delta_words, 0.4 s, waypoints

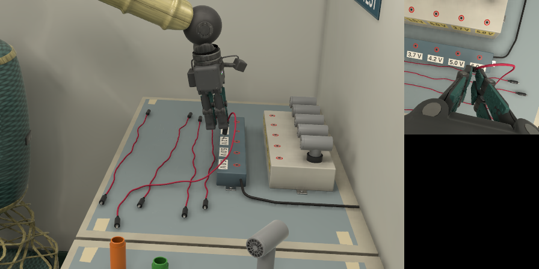R 50 483 1310, 18 98 7, -16 10 -98, 10. Camera 627, 1 37 93, 100 -3 0

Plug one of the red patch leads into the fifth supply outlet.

R right 29 down 14 near 15 tipnear 6 ccw 5 tipright 6 close 10
